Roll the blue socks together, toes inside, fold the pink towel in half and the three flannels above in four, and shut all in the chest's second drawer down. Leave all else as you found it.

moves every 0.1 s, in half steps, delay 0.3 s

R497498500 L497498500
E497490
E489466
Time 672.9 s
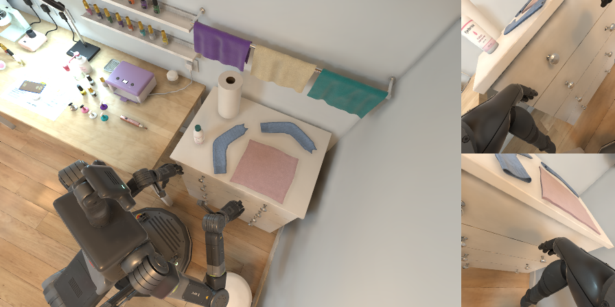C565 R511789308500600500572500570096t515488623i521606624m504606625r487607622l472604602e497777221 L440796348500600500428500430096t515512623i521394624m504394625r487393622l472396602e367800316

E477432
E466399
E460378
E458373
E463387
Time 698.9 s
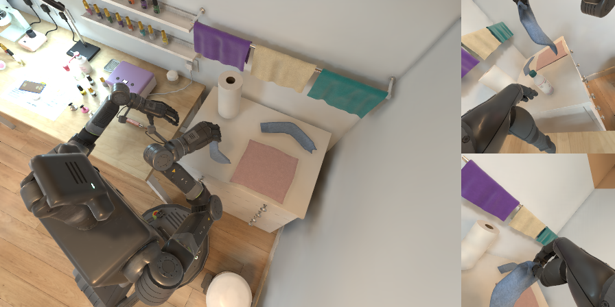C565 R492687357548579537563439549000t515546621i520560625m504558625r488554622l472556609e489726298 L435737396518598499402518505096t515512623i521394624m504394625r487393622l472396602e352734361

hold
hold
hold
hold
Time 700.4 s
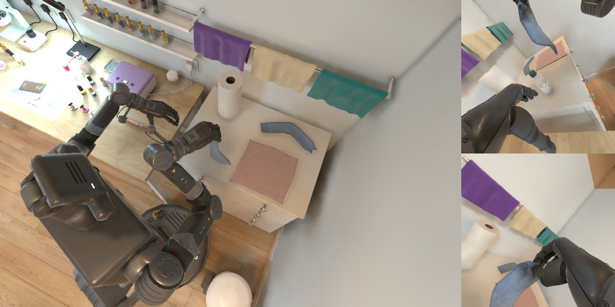C565 R492687357548579537563439549000t515546621i520560625m504558625r488554622l472556609e489726298 L435737396518598499402518505096t515512623i521394624m504394625r487393622l472396602e352734361

hold
hold
hold
hold
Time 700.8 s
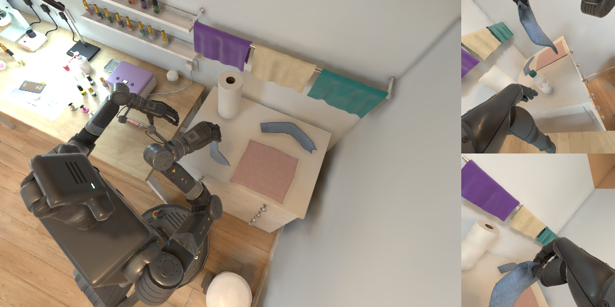C565 R492687357548579537563439549000t515546621i520560625m504558625r488554622l472556609e489726298 L435737396518598499402518505096t515512623i521394624m504394625r487393622l472396602e352734361

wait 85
R499506492
R496512486
R492522478500498500500
R490530474500496500500
R491538472500494503500
R493544474500494503500e514526460
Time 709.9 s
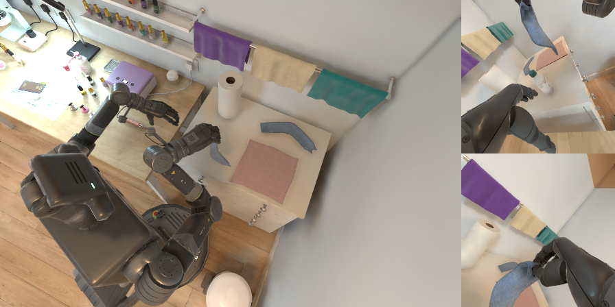C565 R491689355548579537563439549000t515546621i520560625m504558625r488554622l472556609e489727297 L435737396518598499402518505096t515512623i521394624m504394625r487393622l472396602e352734361

R496546479499494502500e530518460
R500546487497494503500e534512461
R505542497496496505500e512518466
R512540504495496506500e498522468
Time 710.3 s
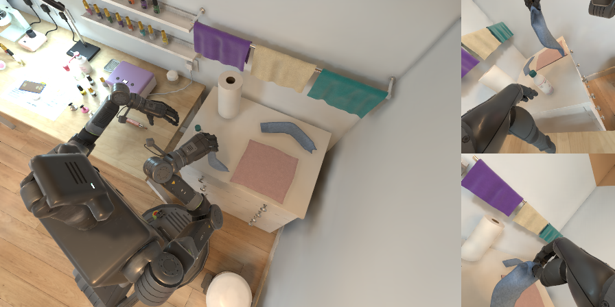C565 R489697350546580539561440551000t515546621i520560625m504558625r488554622l472556609e490733290 L435737395518598499402518505096t515512623i521394624m504394625r487393622l472396602e352734361

R520538516494496508500
R530538527492496509500
R532536534492496509500
R534536535494496508500e522496489
